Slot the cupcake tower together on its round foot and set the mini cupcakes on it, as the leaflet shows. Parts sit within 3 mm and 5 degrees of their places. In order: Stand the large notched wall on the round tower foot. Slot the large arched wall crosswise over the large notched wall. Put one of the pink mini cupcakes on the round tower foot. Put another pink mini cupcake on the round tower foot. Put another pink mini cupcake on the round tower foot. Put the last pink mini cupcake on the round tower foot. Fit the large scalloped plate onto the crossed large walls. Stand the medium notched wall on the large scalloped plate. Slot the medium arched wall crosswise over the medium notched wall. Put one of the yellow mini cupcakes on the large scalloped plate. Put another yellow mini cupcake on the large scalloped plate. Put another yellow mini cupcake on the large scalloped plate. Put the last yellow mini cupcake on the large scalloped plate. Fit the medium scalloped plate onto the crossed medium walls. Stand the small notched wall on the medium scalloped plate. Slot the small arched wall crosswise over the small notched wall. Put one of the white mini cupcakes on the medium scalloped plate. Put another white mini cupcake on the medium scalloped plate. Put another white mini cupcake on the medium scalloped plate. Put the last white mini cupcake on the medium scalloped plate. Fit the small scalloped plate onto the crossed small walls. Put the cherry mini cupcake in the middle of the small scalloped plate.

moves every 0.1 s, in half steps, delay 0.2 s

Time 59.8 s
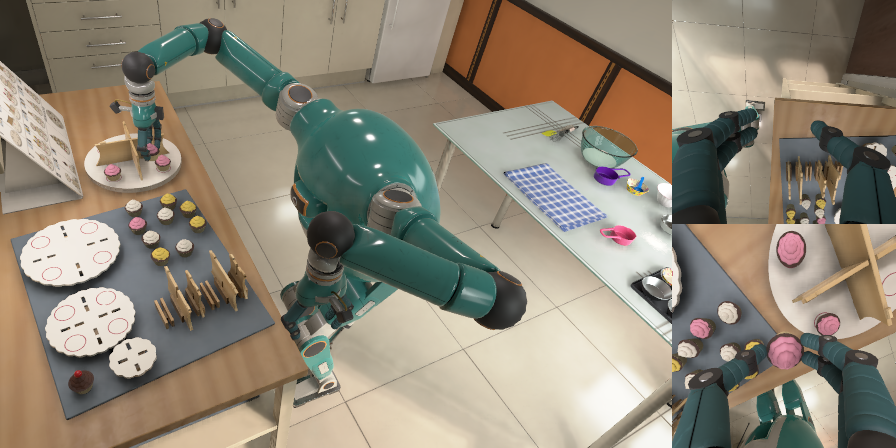C544 R397712530500600500502500600036t500473645i512526646m488527647e429659599 L506694387500600500412500453059t500539646i512462646m488462646e577656378

B535476435
B530480443
B523484455
B516489469
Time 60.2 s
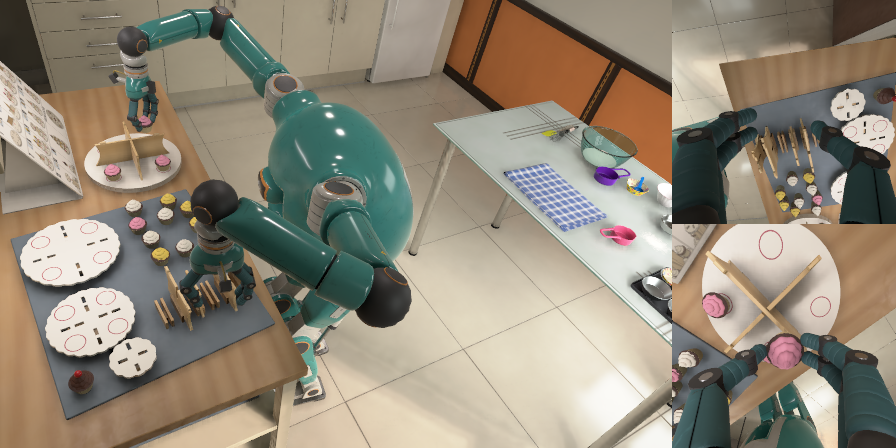C544 R385712562500600500523500597036t500473645i512526646m488527647e431659622 L462693400500600500404500473059t500539646i512462646m488462646e530656375

B508495485
hold
hold
hold
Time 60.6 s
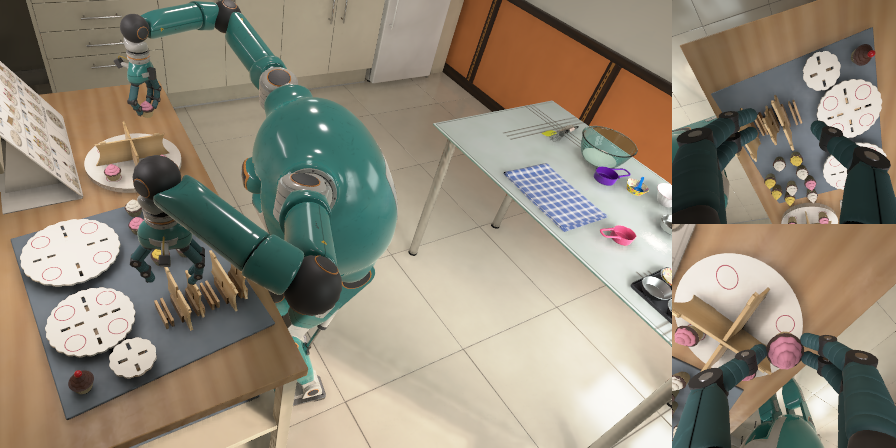C544 R382712578500600499532501595036t500473645i512526646m488527647e434659633 L443693409500600500402500482059t500539646i512462646m488462646e507656378

hold
hold
hold
hold
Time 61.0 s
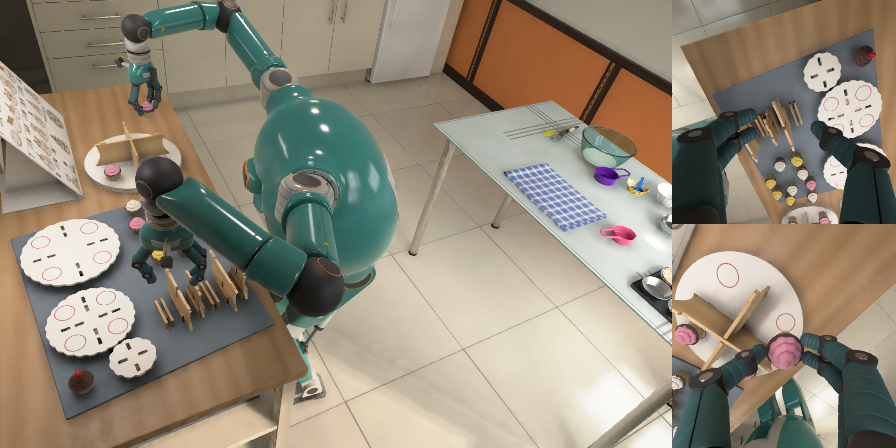C544 R383712578500600500532500595036t500473645i512526646m488527647e434659633 L444693408500600500402500482059t500539646i512462646m488462646e508656377

hold
hold
R502524501
R504552501
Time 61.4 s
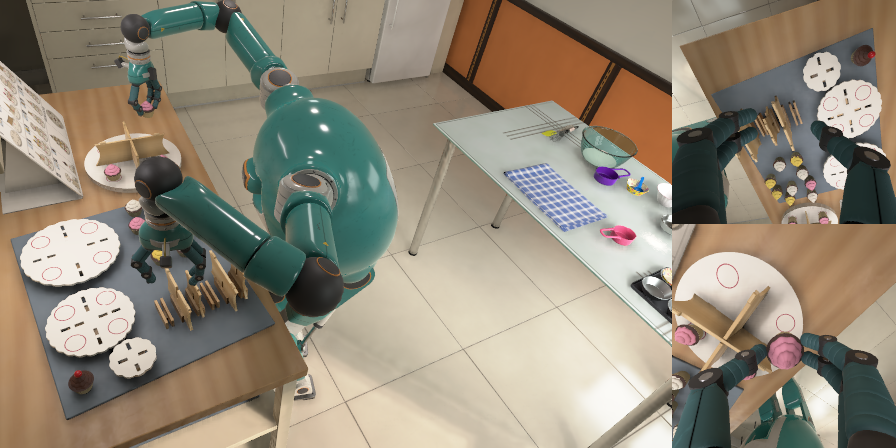C544 R383712578500600500532500595036t500473645i512526646m488527647e434659633 L443693408500600500402500482059t500539646i512462646m488462646e508656377

R503572503
R499576502
R500570500
R500556500
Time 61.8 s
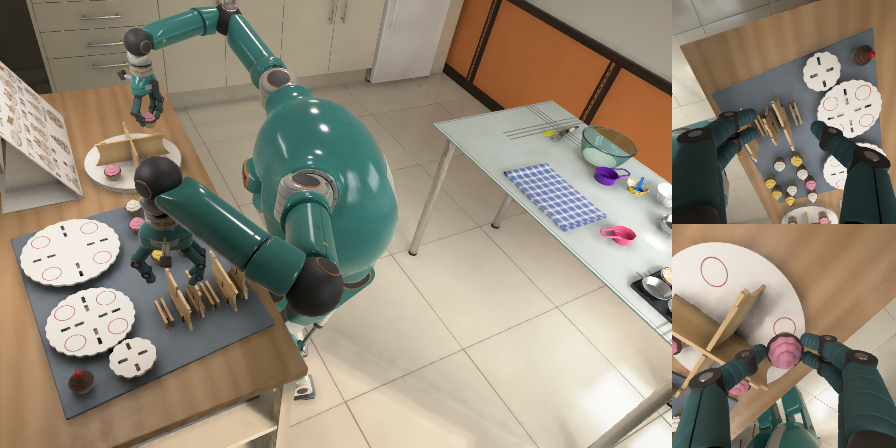C544 R383723578500600500532500595036t500473645i512526646m488527647e434662633 L443693408500600500402500482059t500539646i512462646m488462646e508656377

R500532500
hold
hold
hold
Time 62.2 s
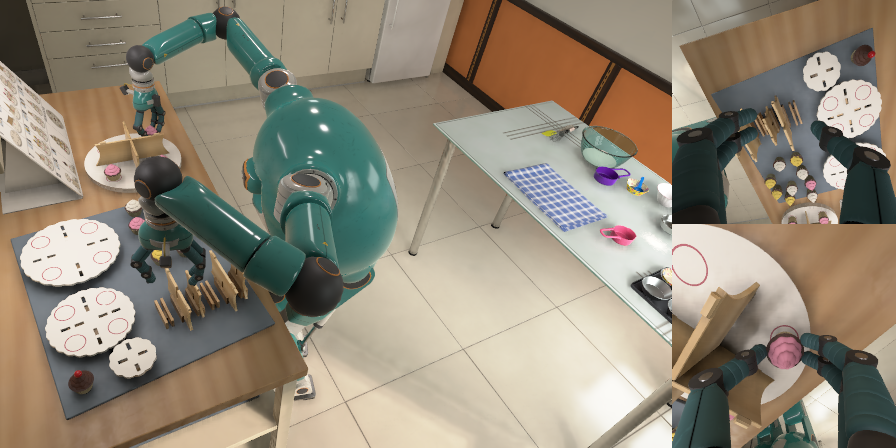C544 R383733578500600500532500595036t500473645i512526646m488527647e433665634 L443693408500600500402500482059t500539646i512462646m488462646e508656377

R500500500
hold
R500506500
R500514500
R500516500
R500514500
R500510500
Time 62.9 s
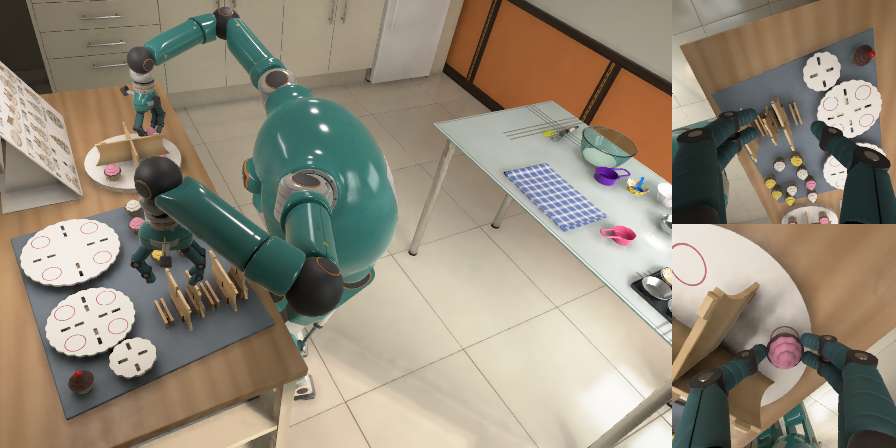C544 R383735578500600500532501595036t500473645i512526646m488527647e433665634 L443693408500600500402500482059t500539646i512462646m488462646e508656377

hold
R500500500
hold
Ri500499500
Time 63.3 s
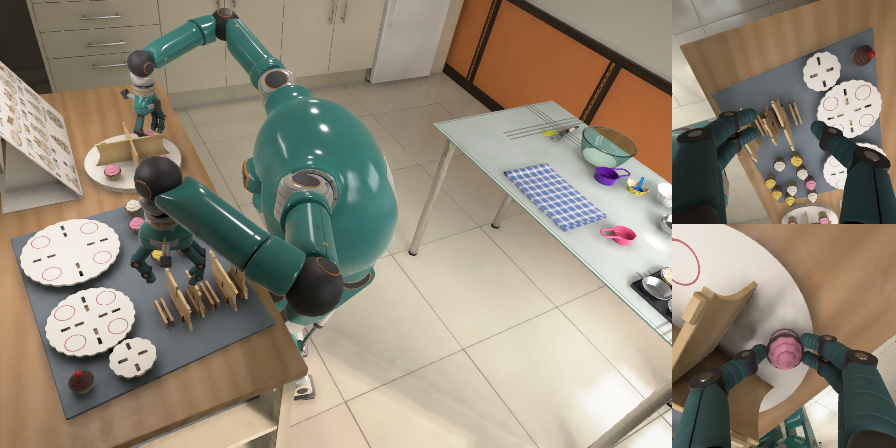C544 R383737578500600500532500595037t500472645i512526646m488527647e432666634 L443693408500600500402500482059t500539646i512462646m488462646e508656377

Rt500501500i500499500m500499500
Rt500499500i500501500m500501500
Rt500498500i500502500m500502500
Rt500496500i500504500m500504500
Rt500495500i500505500m500505500
Rt500494500i500506500m500505500
Rm500504500
Ri500503500
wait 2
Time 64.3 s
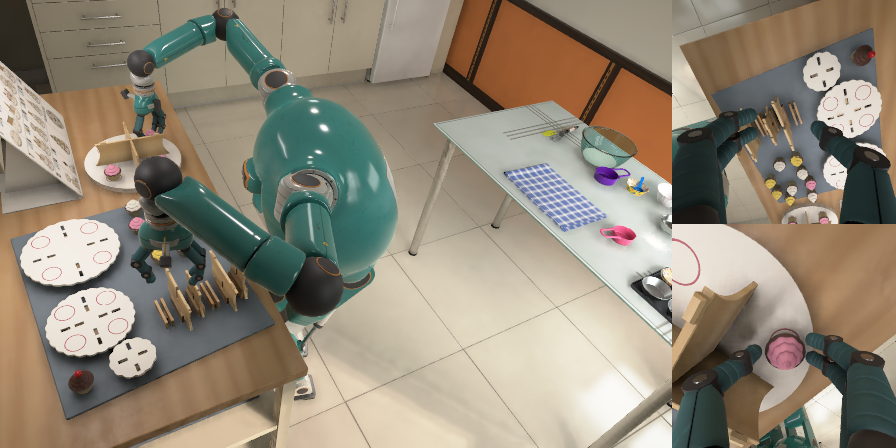C544 R383737578500600500532500595050t500466645i512533646m488533647e432666634 L443693408500600500402500482059t500539646i512462646m488462646e508656377

hold
R500472500
R500442497
R499414492
R498404483t500498500i500503500m500502500e492474485
R494422469501490498500e481478479
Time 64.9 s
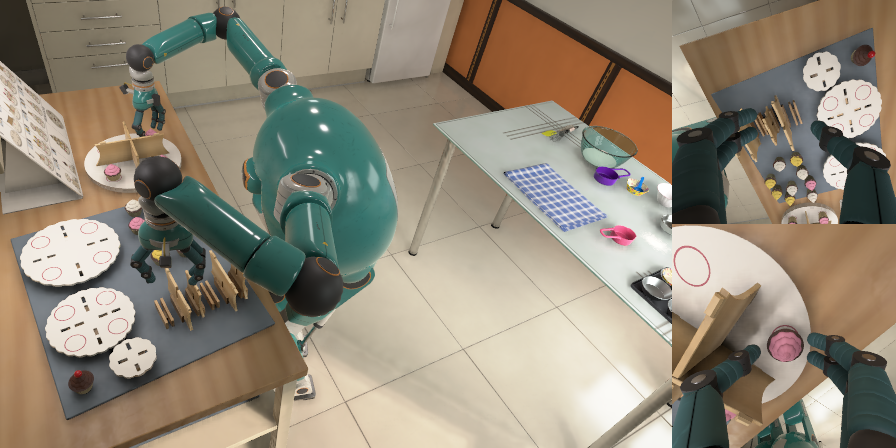C544 R383733578500600499532501595051t500465645i512533646m488534647e433665634 L443693408500600500402500482059t500539646i512462646m488462646e508656377

R490450458501476498500i500502500
R489476454501468498500
R490488453500464500500
R489500447500462500500
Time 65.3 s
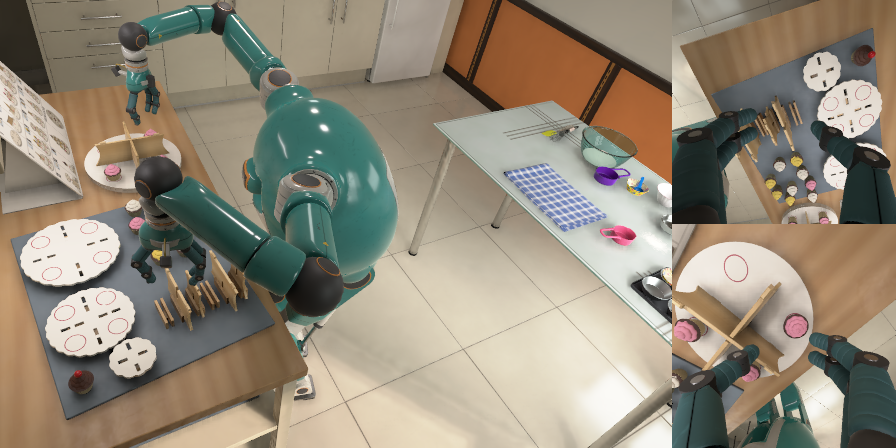C544 R382714572500600500524500597055t500464645i512536646m488535647e429661630 L443694408500600500402500482059t500539646i512462646m488462646e508656377

R489506441500460500500
R487512437500460500500
R487512437499460502500
R490514437499462502500
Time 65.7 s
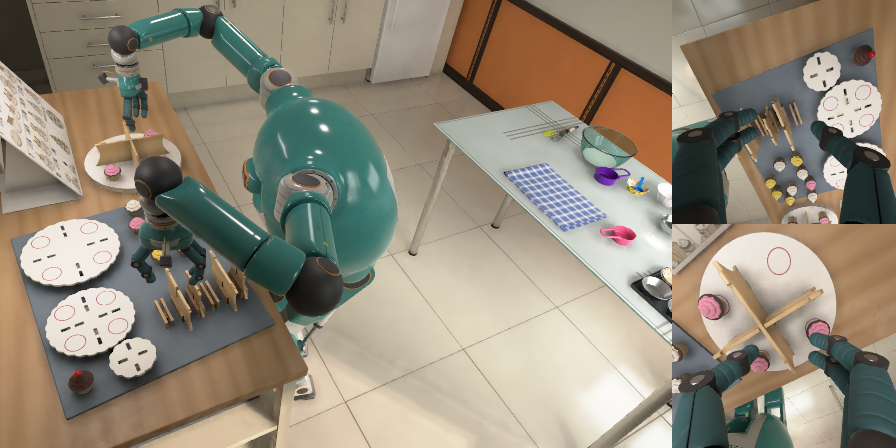C544 R380714560500600500497500600055t500463645i512536646m488535647e421662622 L443693408500600500402500482059t500539646i512462646m488462646e508656377

R493512437500462500500e466506453
R497512438500462500500e470502455
R500512438502462501500
R503514437500460503500
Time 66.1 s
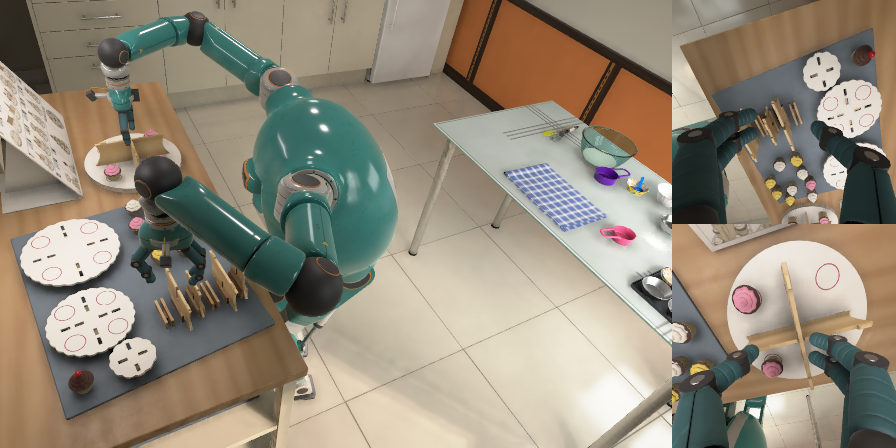C544 R377716547500600500468500595055t500463645i512536646m488535647e413664612 L443693408500600500402500482059t500539646i512462646m488462646e508656377

R507514435499460502500
R512512432500462500500
R517514429500462500500
R522514427500462500500
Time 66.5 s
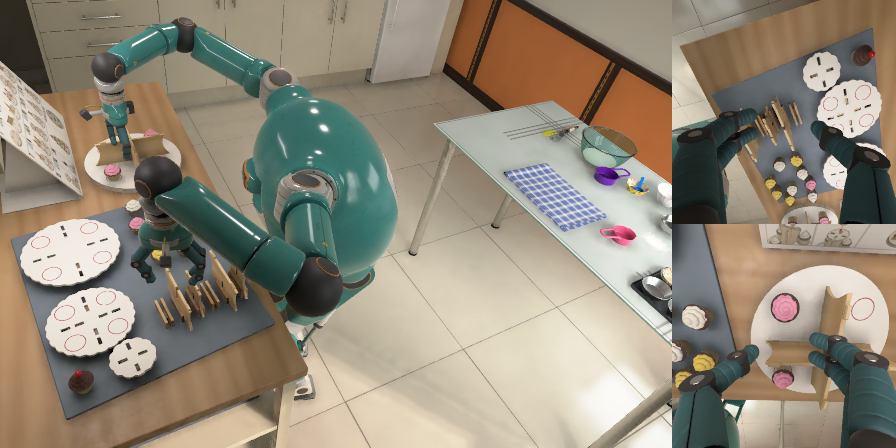C544 R378719533499600500442499581055t500463645i512536646m488535647e407665602 L443693408500600500402500482059t500539646i512462646m488462646e508656377

R526514428500462500500
R530512429500462500500
R535512430500460500500e488502443
R537514430499460502500
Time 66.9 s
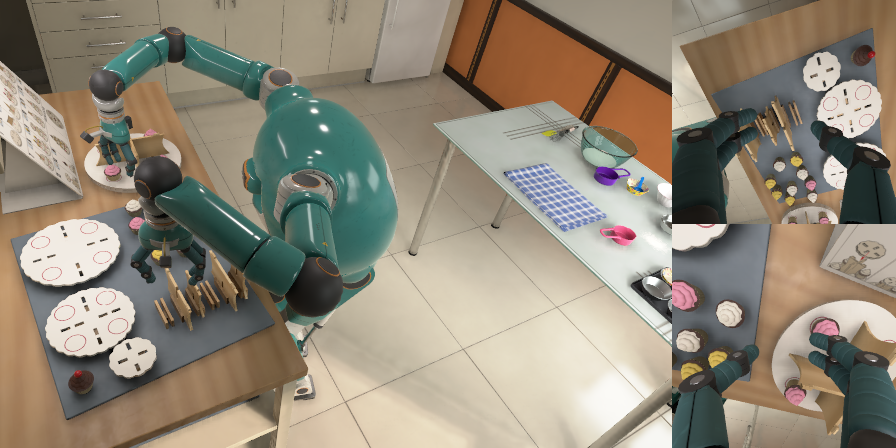C544 R382722518500600501421499562055t500463645i512536646m488535647e402668590 L443693408500600500402500482059t500539646i512462646m488462646e508656377

R539514428497462500500
R537514430500462500500
R535512430500462500500
R536514431500462500500
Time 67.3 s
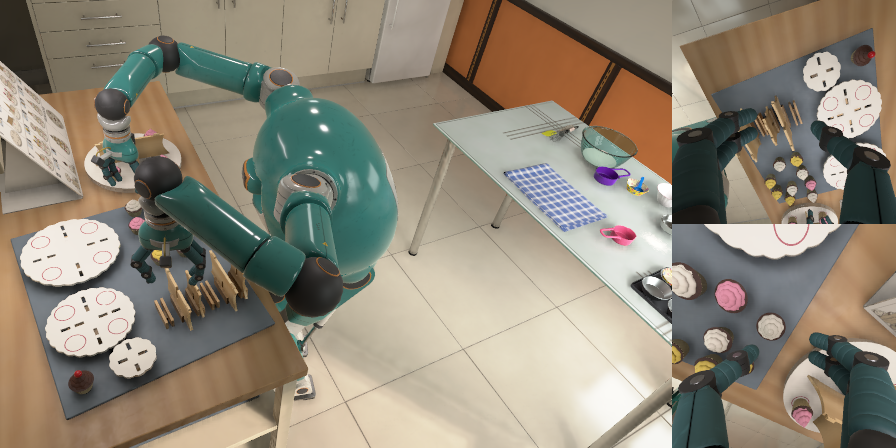C544 R390725503499600500407499536055t500463645i512536646m488535647e400669577 L443693408500600500402500482059t500539646i512462646m488462646e508656377

R534514437500464500500
R524520452500474500500
R513526472500486500500
R506520489
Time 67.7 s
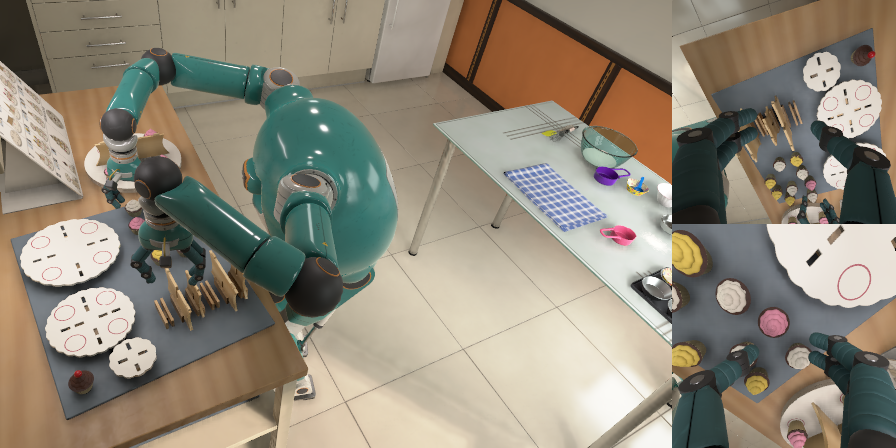C544 R398728488499600500400499509055t500463645i512536646m488535647e399671563 L443693408500600500402500482059t500539646i512462646m488462646e508656377

hold
hold
R500514500
R501530498
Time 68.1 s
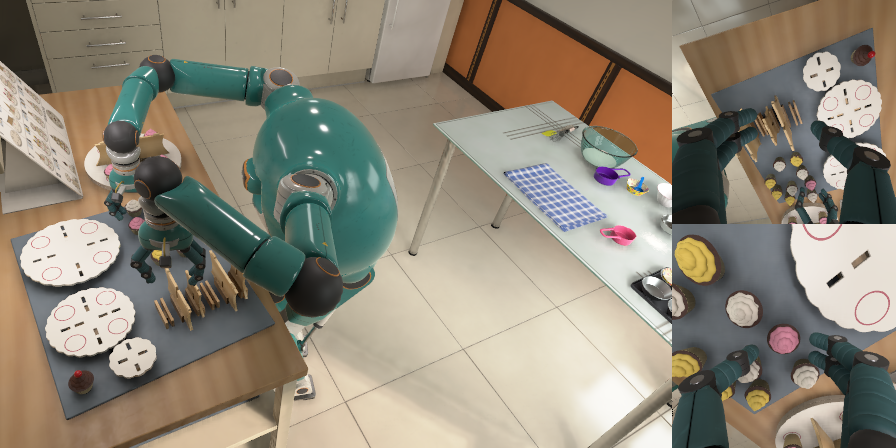C544 R400731484500600501400500503055t500463645i512536646m488535647e400673559 L443693408500600500402500482059t500539646i512462646m488462646e508656377

R501538498500498500500
R500534500
R502520501
R500506500
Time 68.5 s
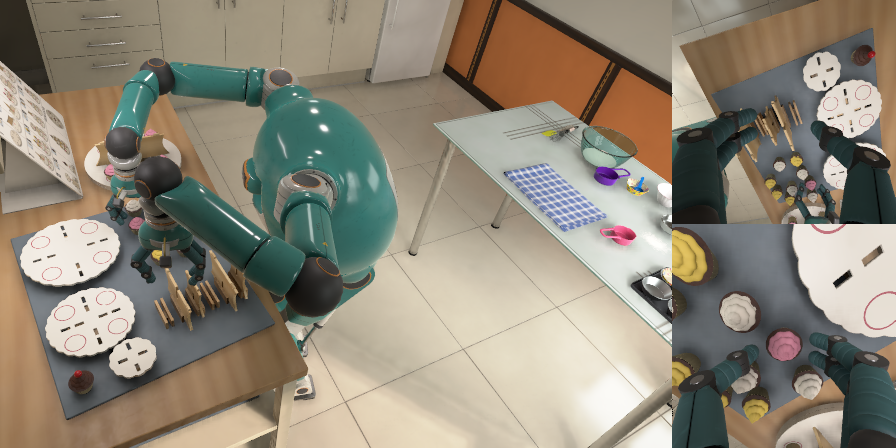C544 R400736484500600500400499502055t500463645i512536646m488535647e399676559 L443693408500600500402500482059t500539646i512462646m488462646e508656377

R500500500
Rt500504500i500496500m500496500
Rt500512500i500488500m500488500
Rm500488500
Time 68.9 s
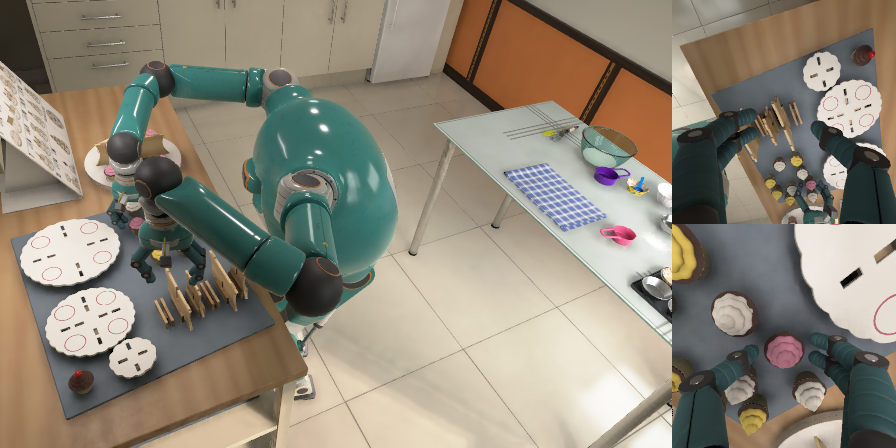C544 R400739484499600500400499502055t500463645i512536646m488535647e399677559 L443693408500600500402500482059t500539646i512462646m488462646e508656377

Rt500502500i500498500m500498500
Rt500501500i500501500m500499500
Rt500504499i500498500m500497499
hold
hold
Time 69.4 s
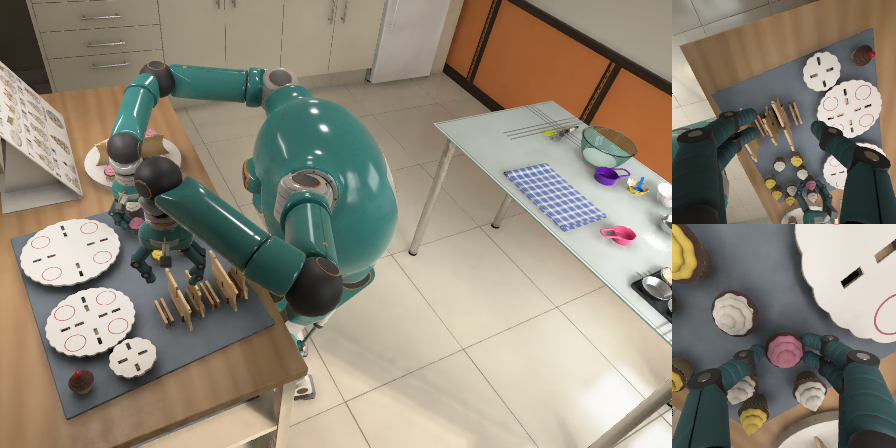C544 R400739484499600500400499502041t500471646i512528647m488528647e399677559 L443693408500600500402500482059t500539646i512462646m488462646e508656377

hold
R500476500
R497450503
R488428521500502500500
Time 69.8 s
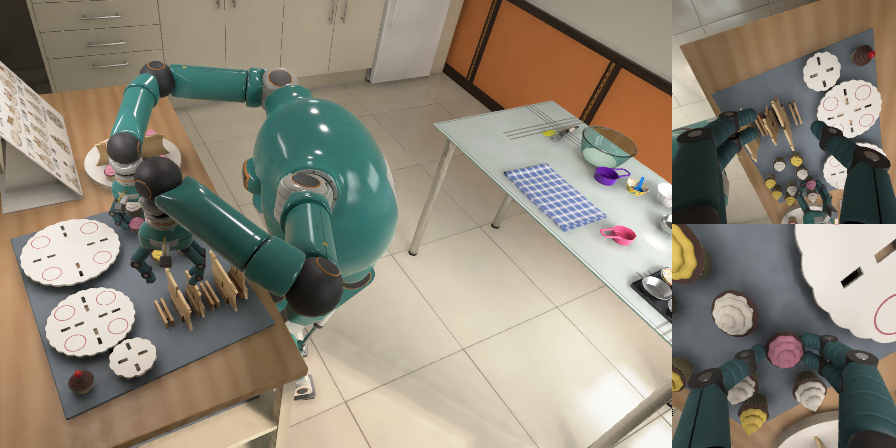C544 R400739484499600500400499502038t500472645i512527647m488528647e399677559 L443693408500600500402500482059t500539646i512462646m488462646e508656377

R477424541500504500500
R462438562500508500500e501462561
R452460580500510500500
R447474589500512500500
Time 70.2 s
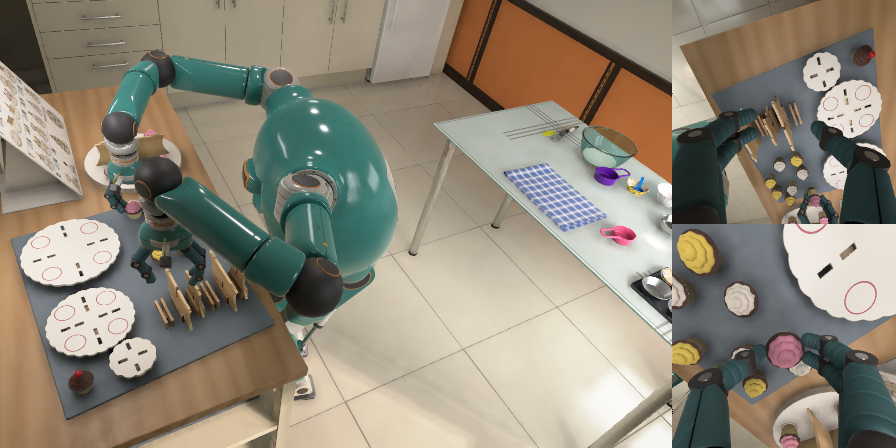C544 R397726488499600500400499503038t500472645i512527647m488527647e399670564 L443693408500600500402500482059t500539646i512462646m488462646e508656377

R446480590500512500500
R446482590501510498500
R446484590501510498500
R444482589500510500500
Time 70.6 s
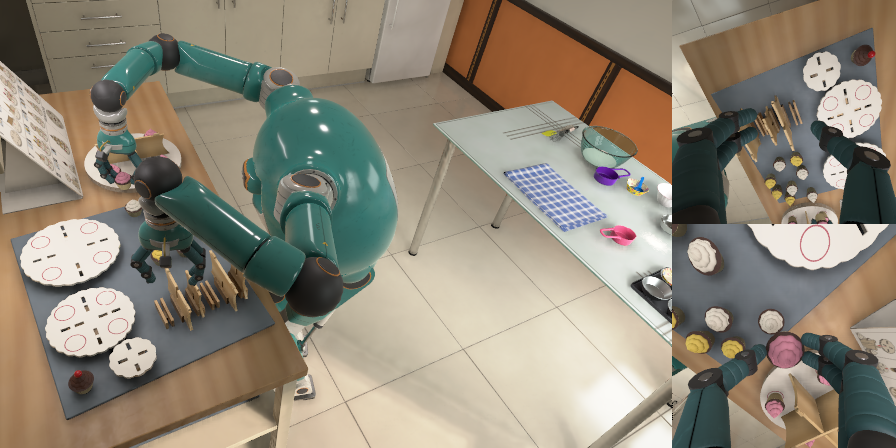C544 R386719507499600500401499512037t500473645i512527647m488527647e400667580 L443693408500600500402500482059t500539646i512462646m488462646e508656377

R446482590500510500500
R446484590500510500500
R446482590500512500500e520488548
R446482590500512500500
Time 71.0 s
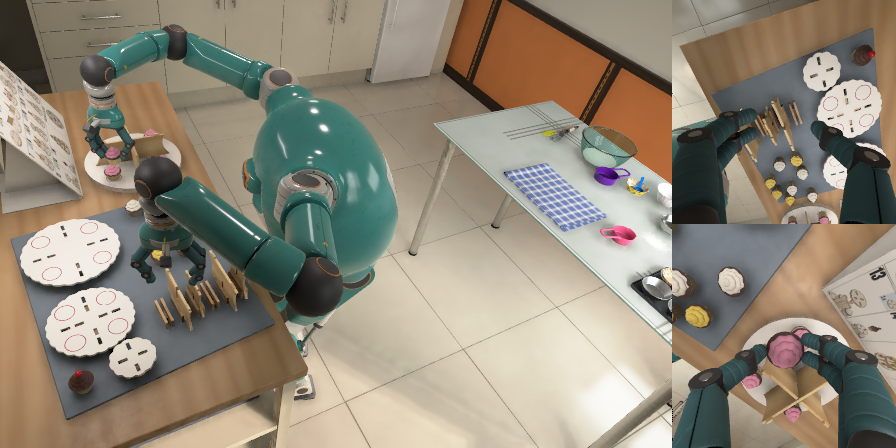C544 R375715526500600500402500519037t500473645i512527647m488527646e404666595 L443693408500600500402500482059t500539646i512462646m488462646e508656377

R446484590502510501500
R447496589502510501500
R448510584500512500500
R458534566500510500500
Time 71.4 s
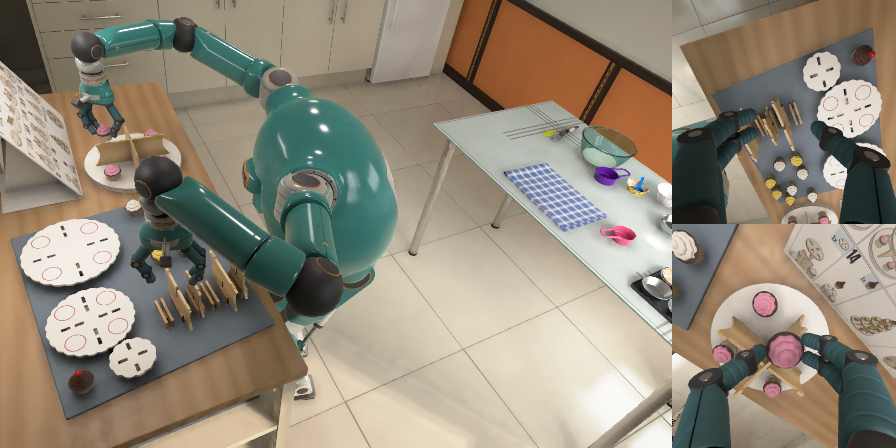C544 R363711545500600499404500527037t500473645i512527647m488527646e408665604 L443693408500600500402500482059t500539646i512462646m488462646e508656377

R472554547
R484570526
R493574512i500497499
R497568503
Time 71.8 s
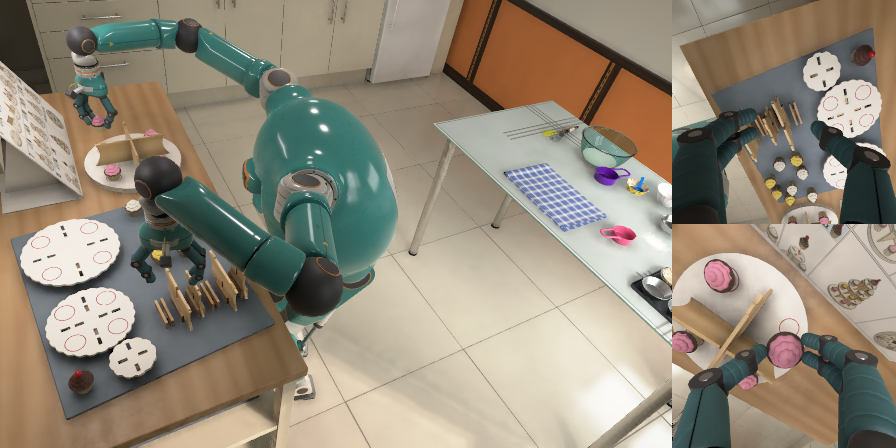C544 R354718560500600499406500533037t500473645i512527647m488527646e410668609 L443693408500600500402500482059t500539646i512462646m488462646e508656377

R500552500
R501530498
hold
R500500500
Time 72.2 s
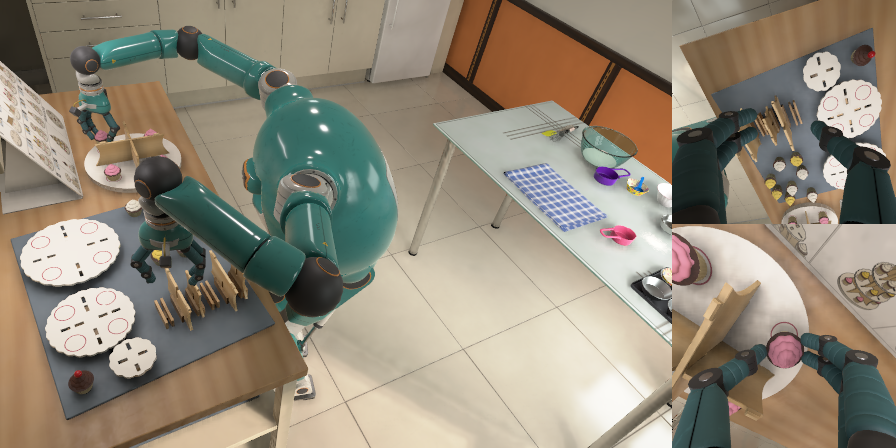C544 R353731562500600499406500533036t500473645i512526646m488527646e410674611 L443693408500600500402500482059t500539646i512462646m488462646e508656377

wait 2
R500506500
R500514500
R498518499
R498514499
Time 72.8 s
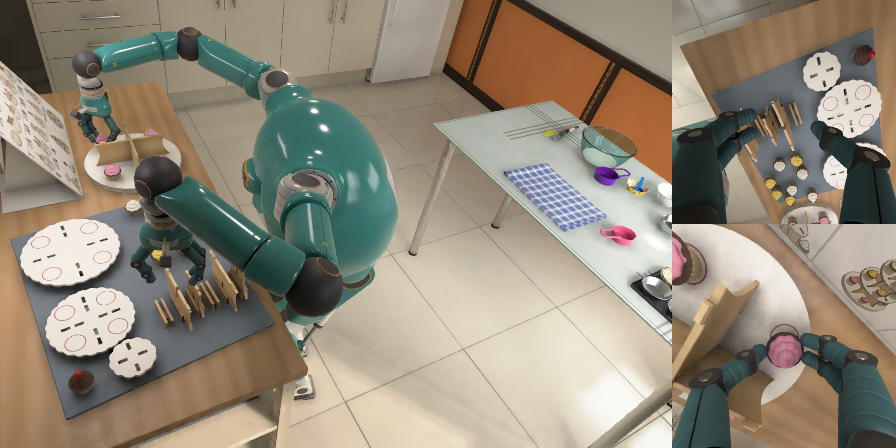C544 R353733562500600499406500533036t500473645i512526646m488527646e410675611 L443693408500600500402500482059t500539646i512462646m488462646e508656377

R500508500
Re502492501
hold
hold
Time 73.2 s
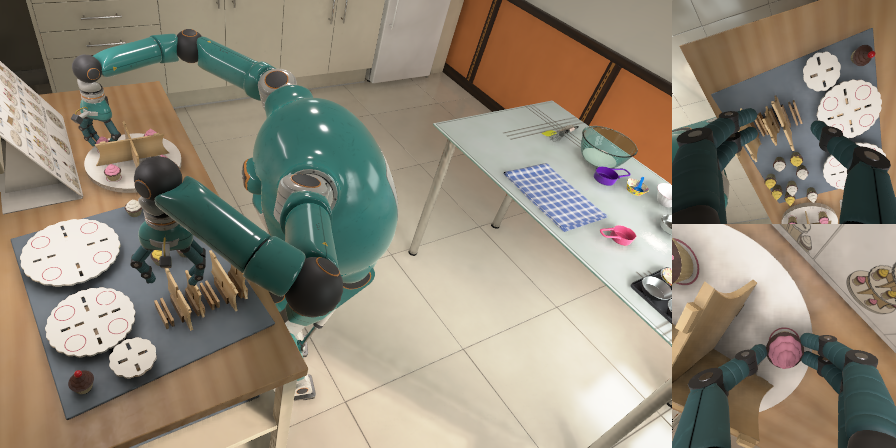C544 R353737561500600499406500533036t500473645i512526646m488526646e410676611 L443693408500600500402500482059t500539646i512462646m488462646e508656377

Ri500499500
Rt500501500m500499500
Rt500499500i500501500m500501500
Rt500498500i500502500m500502500
Rt500496500i500504500m500504500
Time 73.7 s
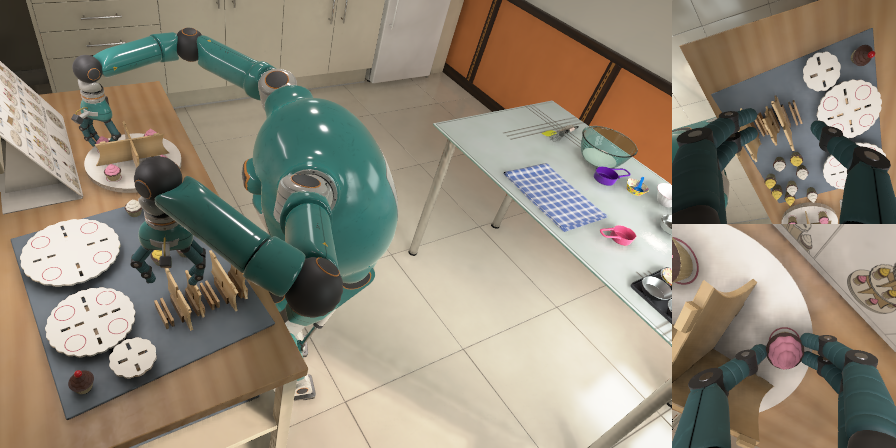C544 R353737561500600499406500533036t500473645i512526646m488526646e410675611 L443693408500600500402500482059t500539646i512462646m488462646e508656377

Rt500495500i500505500m500505500
Rt500494500i500506500m500506500
hold
hold
